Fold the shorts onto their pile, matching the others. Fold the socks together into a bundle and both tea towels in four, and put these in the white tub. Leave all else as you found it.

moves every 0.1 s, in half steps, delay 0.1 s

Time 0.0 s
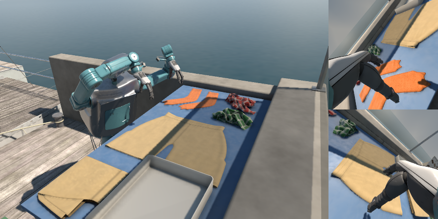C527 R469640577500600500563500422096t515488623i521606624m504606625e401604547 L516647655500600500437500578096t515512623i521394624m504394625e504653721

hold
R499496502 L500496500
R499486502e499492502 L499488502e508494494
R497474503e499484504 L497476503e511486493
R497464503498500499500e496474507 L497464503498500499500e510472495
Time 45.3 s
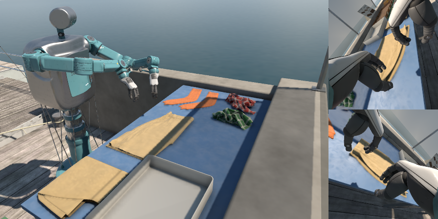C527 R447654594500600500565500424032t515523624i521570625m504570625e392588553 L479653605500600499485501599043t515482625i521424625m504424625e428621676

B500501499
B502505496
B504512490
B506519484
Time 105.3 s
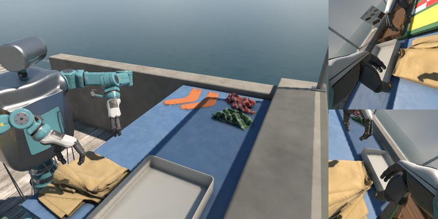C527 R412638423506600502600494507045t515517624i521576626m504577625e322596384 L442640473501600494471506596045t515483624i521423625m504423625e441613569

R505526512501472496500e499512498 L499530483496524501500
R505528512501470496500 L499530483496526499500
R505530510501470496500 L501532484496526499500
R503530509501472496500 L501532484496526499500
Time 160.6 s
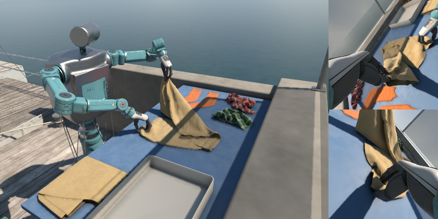C527 R464685549506600502598494521027t515521625i521562626m504564625e377619507 L501629618500600500443500582000t514463625i521453625m503453625e472612701

R504508501501500496500t500509499i500494500m500495500
R504508501i500495500m500495500e500502500
R504508501t500507500i500495500m500495500
R504508499499500498500t501507500i500493499m500495500
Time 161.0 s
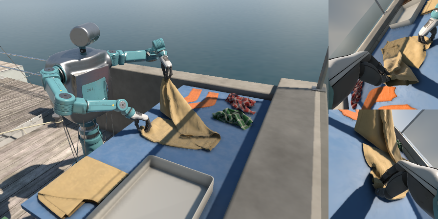C527 R465685549508600502597492521015t514527625i521555626m504558625e377619507 L501629618500600500443500582000t514463625i521453625m503453625e472612701

R504508499499500496500t501508500m500495500
Rt501510499i500494499m500494500
Rt501511499m500494500
Rt501511499m500494500
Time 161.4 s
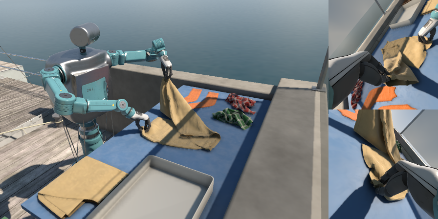C527 R466685549510599502597490521005t514531626i522550626m504551626e378619507 L501629618500600500443500582000t514463625i521453625m503453625e472612701

Rt501514497i499494498m500496498
Rt503529490i497485493m501491495
R501510498t505541481i496477488m501486492
Rt506543478i495475486m501485491
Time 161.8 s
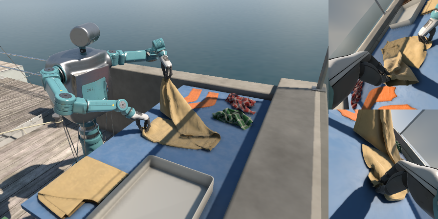C527 R466685549510599502597490521002t514532626i522549625m504549626e378620507 L501629618500600500443500582000t514463625i521453625m503453625e472612701

Rt505543479i494476487
Ri495475486
Rm501486492
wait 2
R498504499500498500500
R496496499500496500500
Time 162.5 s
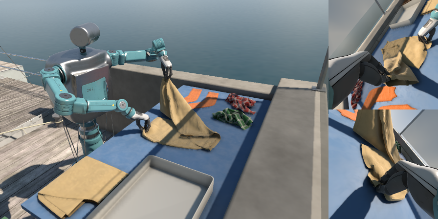C527 R466685549511599502597489521000t514533626i522549625m503549626e378620507 L501629618500600500443500582000t514463625i521453625m503453625e472612701

R493486496500492500500
R491476495499490502500
R489466495500488500500
R487466494500484500500
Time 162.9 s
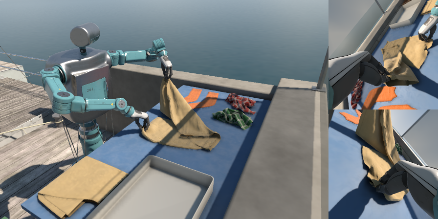C527 R464680548510599503595489528000t514534626i522549625m503549626e376616505 L501629618500600500443500582000t514463625i521453625m503453625e472612701

R480474490500478500500
R475484486501474502500
R469494484501472502500
R463500483500470500500
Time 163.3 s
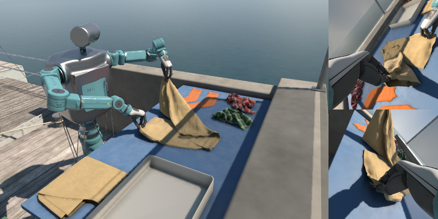C527 R460676546509599505590490542000t514534626i522549625m503549626e373612503 L501629618500600500443500582000t514463625i521453625m503453625e472612701

R459506484500468500500
R461506484500466500500
R467510486500472500500
R474516488500478500500e485514495
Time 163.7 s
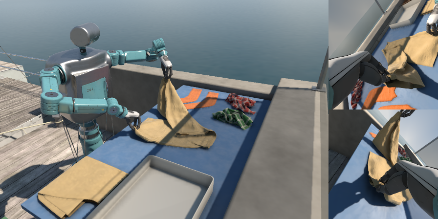C527 R451678542508599507577489563000t514534626i522549625m503549626e365616499 L501629618500600500443500582000t514463625i521453625m503453625e472612701

R482522490500486500500
R488526492500490500500
R491524495500492500500
R495516496500494500500
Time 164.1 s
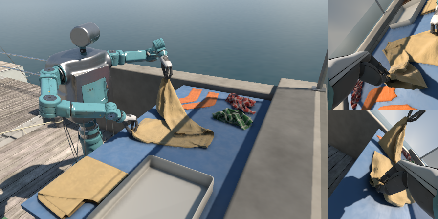C527 R448683541508599508571489569000t515534626i522549625m503549626e363619499 L501629618500600500442500582000t514463625i521453625m503453625e472612701

R496510499
R498504499
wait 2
Rt505539481i496477488m502488493
Rt503523491i498494497m501500497
Rt501498497i500515501m501516500
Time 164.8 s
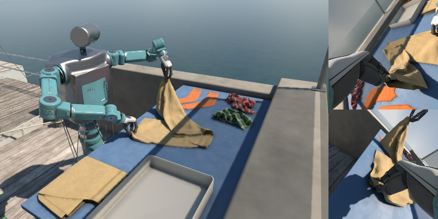C527 R448684540508599508571489570000t515534626i522549625m503549626e363620499 L501629618500600500442500582000t514463625i521453625m503453625e472612701

Rt501486499i500523500m501526501
Rt501481500i500522500m501522500
Ri500515499
Rt500494500i500505499m500503499
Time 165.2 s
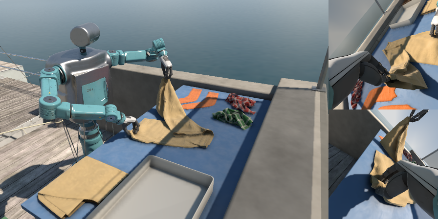C527 R448684540508599508571489570030t515525624i521569626m504571626e363620499 L501629618500600500443500582000t514463625i521453625m503453625e472612701

hold
Rt500501500
hold
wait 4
R498500499499498502500
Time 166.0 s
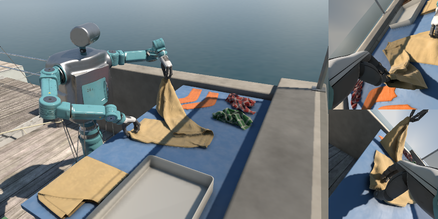C527 R448684540508599508571489570040t516520624i521574625m504574625e363620499 L501629618500600500442500582000t514463625i521453625m503453625e472612701

R495500494498496501500
R495500490495494503500
R490502484494490505500
R487502481494490505500
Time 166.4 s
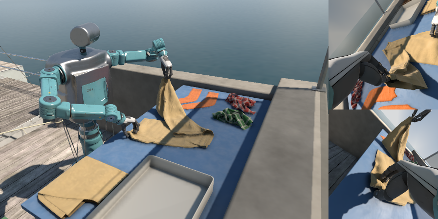C527 R447684539506600506568492573040t516520624i521574625m504574625e363620499 L501629618500600500442500582000t514463625i521453625m503453625e472612701

R483502474496492505500
R476500468497494503500
R472500460495498503500
R470500455495500503500
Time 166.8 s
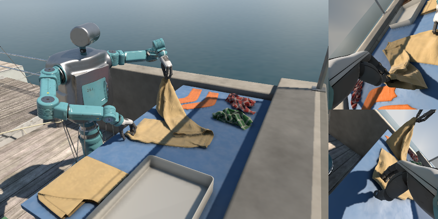C527 R442684532503600502564497577040t516520624i521575625m504574625e359620498 L501629618500600500443500582000t514463625i521453625m503453625e472612701

R470500455497500503500e476490491
R474500461497502503500i500499501
R481494465497508503500i500498501
R488484469497514503500
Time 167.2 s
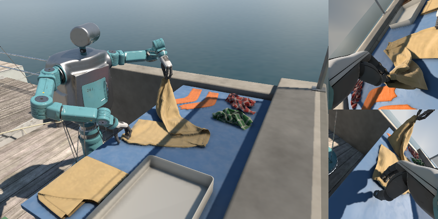C527 R437684524501600500565499576040t516520624i521576626m504574625e355618497 L501629618500600500442500582000t514463625i521453625m503453625e472612701

R500466471499520502500
R510454474500524500500
R516454482500528500500i500500499
R519460487500530500500
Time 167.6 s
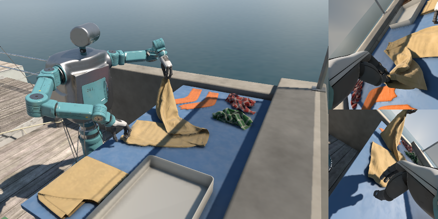C527 R438675517500600499578501563039t516520624i521573626m504574625e351613495 L501629618500600500442500582000t514463625i521453625m503453625e472612701

R524464490500530500500
R526466489500530500500e508472500
R528468492500530500500e512470502
R531466493501530498500
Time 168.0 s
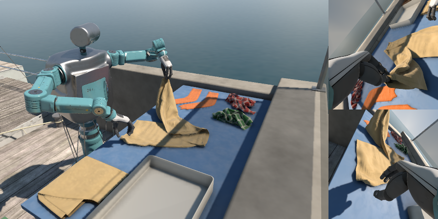C527 R442669515500600500589501546039t516520624i521574625m504574625e352609495 L501629618500600500442500582000t514463625i521453625m503453625e472612701

R535468496501530498500
R537470496500530500500
R540472497500530500500
R544472501498528499500
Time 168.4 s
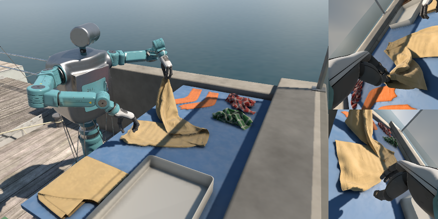C527 R450662515500600500597500526039t516520624i521574625m504574625e356604496 L501629618500600500442500582000t514463625i521453625m503453625e472612701

R541478504498526499500
R538482505500522500500
R534486506500518500500
R527488506500516500500
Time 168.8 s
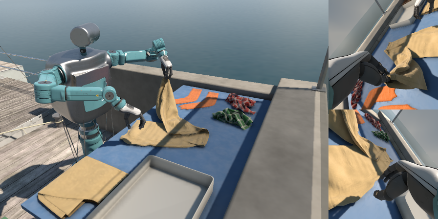C527 R458658515500600500600500508039t516520624i521574625m504574625e363600499 L501629618500600500442500582000t514463625i521453625m503453625e472612701

R521492506500512500500
R513496504501508498500e512486508
R506498502e505490504
R502498501
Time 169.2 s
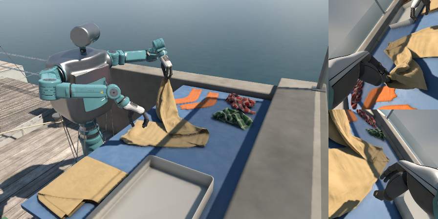C527 R462656516500600500600500500039t516520624i521574625m504574625e368598501 L501629618500600500443500582000t514463625i521453625m503453625e472612701

hold
hold
hold
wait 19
R497498495 L498498493
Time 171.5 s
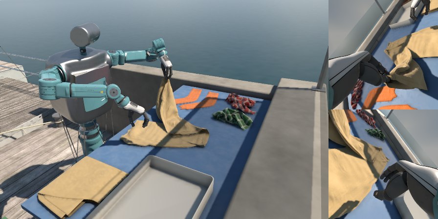C527 R462656516500600500600500500039t516520624i521574625m504574625e368598501 L501629618500600500442500582000t514463625i521453625m503453625e472612701

R492496491 L496496486
R488492486 L494492479
R487488481499502502500 L493490473
R484486476 L492490464
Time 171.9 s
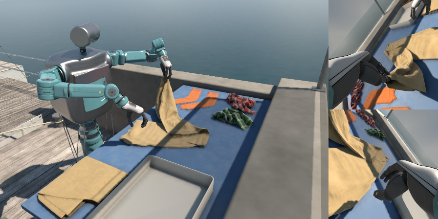C527 R460655514500600500600500499039t516520624i521574625m504574625e366597500 L500627614500600500443500582000t514463625i521453625m503453625e474612697

R479486473500502500500 L490490457
R474484467500504500500 L485490452
R473480465500504500500 L483490447
R473478465500504500500 L483492445
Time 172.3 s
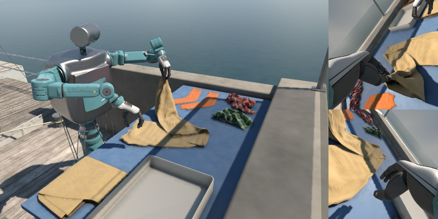C527 R455651507500600500600500497039t516520624i521574625m504574625e360597498 L497625604500600500442500582000t514463625i521453625m503453625e477612688

R473480465500504500500 L482492442
R473482465 L479494444
R472484467500504500500 L479494446
R474484467e472488496 L478496448
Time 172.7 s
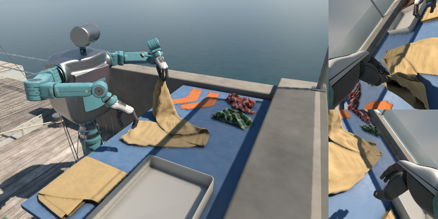C527 R450647500500600500600500495039t516520624i521574625m504574625e355596497 L494624593500600500442500582000t514463625i521453625m503453625e479611679

R476484468500504500500e476488497 L478498449
R478484468e476496497 L478498449
R478486470499504502500 L475498451
R477488472 L471500452498498499500
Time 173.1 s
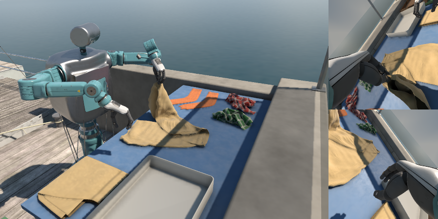C527 R445644493500600500600500492039t516520624i521574625m504574625e349595496 L488623581500600500442500582000t514463625i521453625m503453625e479609665

R479490473500502500500 L471504452498494501500
R479490473500504500500 L471506452499492502500
R479488473 L469508451500492500500
R478488475500502500500 L468512453501492498500
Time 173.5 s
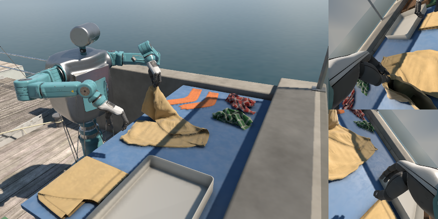C527 R440641487499600499599501490039t516520624i521574625m504574625e345595495 L482625571500600500439500579000t514463625i521453625m503453625e478609655

R480490475500502500500 L468516453500492500500e489494453
R480492475500504500500 L466518452500492500500
R482490476 L466520452498492499500
R482490476500502500500 L466522452498492499500
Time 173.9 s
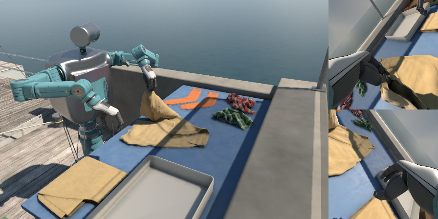C527 R436640482500600500599500488039t516520624i521574625m504574625e342595495 L476628562500600500434500575000t514463625i521453625m503453625e476608647

R482492476500502500500 L468526453500492500500
R482494478500504500500 L468528455500492500500
R482494478 L467528457500492500500
R484492478500502500500 L467528457500492500500
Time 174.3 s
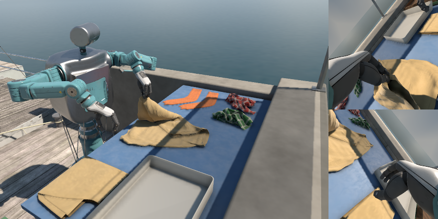C527 R432638477500600499599500486039t516520624i521574625m504574625e339596494 L468634551500600500429500571000t514463625i521453625m503453625e471610635

R484492478500504500500 L469528457500492500500
R484494478 L470530460500492500500
R483494480500502500500 L470530462498492499500
R483496480500502500500 L471530464498494499500e477504466
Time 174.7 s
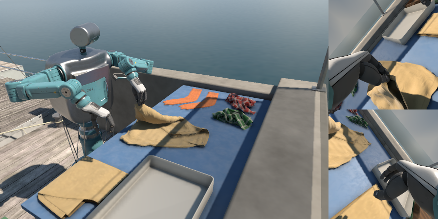C527 R429636473500600500599500484039t516520624i521574625m504574625e337596494 L462640543500600500426500567000t514463625i521453625m503453625e467612627

R484496478500502500500e489496501 L473530465498494499500
R484494478e491492502 L473530465
R484494478 L472532467e477502472
R483496480 L474534467499500498500e480494477
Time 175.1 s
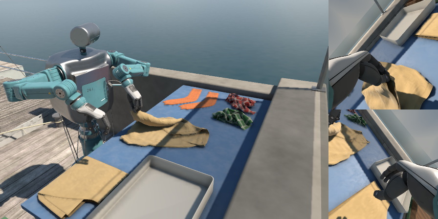C527 R426635468500600500599500483039t516520624i521574625m504574625e335596494 L456647535500600499424500564000t514463625i521453625m503453625e462613620

R485496479 L476538468e480492477
R485494481 L476540470497500497500e478494477
R485496481 L476542470e475504478
R485496481 L476542470
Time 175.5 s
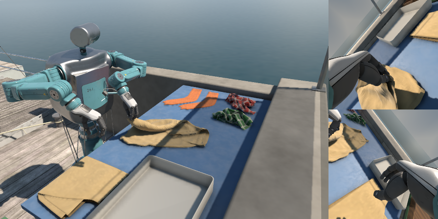C527 R422634464500600500599500483039t516520624i521574625m504574625e334596494 L451655528502600498424503564000t514463625i521453625m503453625e457612615

R485498481 L475546472498500499500
R485498481 L477548472
R487498481 L476550474497500497500
R487498481 L478552475
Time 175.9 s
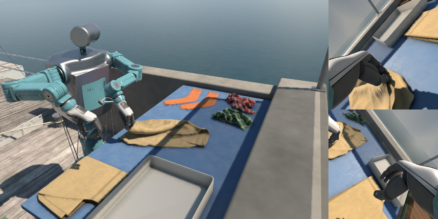C527 R419634459500600500599500483039t516520624i521574625m504574625e333596494 L446666522503600497424504564000t514463625i521453625m503453625e449618609

R487498481 L478550475
R486498483 L481548480498500499500
R489498486 L482542482
R491498489 L488536486499500498500
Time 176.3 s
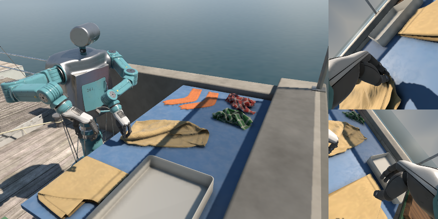C527 R416633456500600500599500483039t516520624i521574625m504574625e332597494 L442676517504600496424506564000t514463625i521453625m503453625e442623605

R494498492 L489530488
R494500492 L492522491498500499500
L493516494
R499500498 L497508497
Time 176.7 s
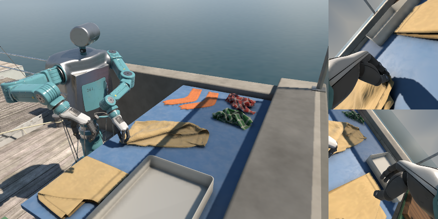C527 R415633454500600500599500483039t516520624i521574625m504574625e332597494 L440681515505600495424507564000t514463625i521453625m503453625e439626604

hold
hold
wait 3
R502500501
hold
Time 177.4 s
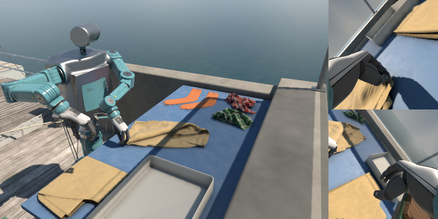C527 R415633454500600500599500483039t516520624i521574625m504574625e332597494 L440682515505600495424507564000t514463625i521453625m503453625e438626604

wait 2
Lt505468484i497519489m501507495
Lt503486494i499502498m501494499
Lt501509500i500482501m500479502
Lt501518500i500477501m500479501
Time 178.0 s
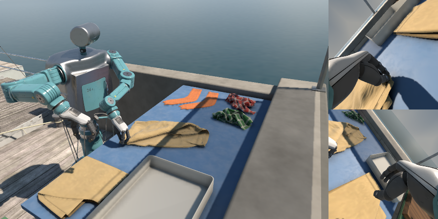C527 R415633454500600500599500483039t516520624i521574625m504574625e332597494 L440682515505600495424507564000t514462624i521452625m502452624e438626604

Lt501521501i500477500m502483500
Lt500513501i500487500m501489500
Lt500504500i500495500m501494500
Lt500499500
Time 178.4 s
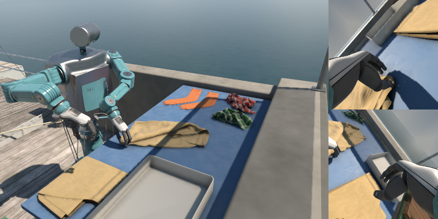C527 R415633454500600500599500483039t516520624i521574625m504574625e332597494 L440682515505600495424507564037t515480624i521427625m504429625e438626604

Li500501500
Lt500499500i500501500
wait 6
R499502504
R498504508500496500500
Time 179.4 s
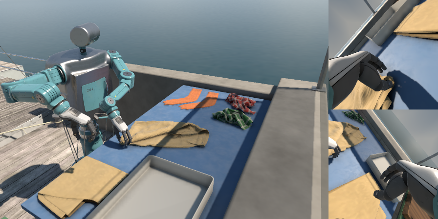C527 R415633454500600500599500483039t516520624i521574625m504574625e332597494 L440682515505600495424507564038t515479624i521427625m504426625e438626604

R498506514500492500500 L498496501502500501500
R498508522500488500500 L498494501
R497510530500484500500 L498490501503500503500
R497512537502480501500 L497486503503500503500
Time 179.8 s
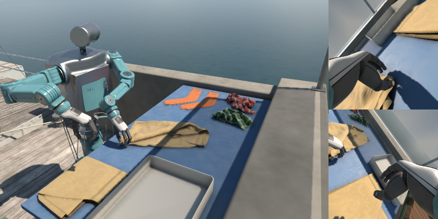C527 R415635458500600499599500490039t516520624i521574625m504574625e331597494 L440681515504600496424506564038t515479624i521427625m504426625e438626604

R499514546502478501500 L500480508503500503500
R502516557500478500500 L504472516501504502500
R506516564500478500500 L510462530501506502500
R507514569500480500500 L520456546504506501500
